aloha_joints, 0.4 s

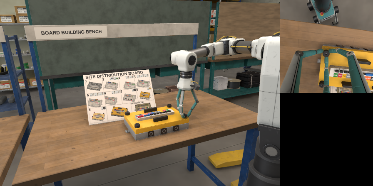R joints 90 46 -96 117 -94 84 -147, 402 -113 77, 0 0 -100, 78 62 0, 23, tips 0 -19 200, 14 7 200, -16 9 199. Torso joints 382. Base. Camera -21 723 497, 63 -72 -30, -76 -65 -3
[1.566, 0.799, -1.679, 2.035, -1.647, 1.465, -2.572, 0.13, 0.000, -0.019, 0.200, 0.014, 0.007, 0.200, -0.016, 0.009, 0.199, 0.382, 0.000, 0.000, 0.000]

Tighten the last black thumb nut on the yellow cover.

[1.542, 0.798, -1.648, 2.039, -1.662, 1.493, -1.646, 0.03, 0.000, -0.005, 0.195, -0.002, 0.000, 0.194, -0.001, 0.001, 0.194, 0.381, 0.000, 0.000, 0.000]
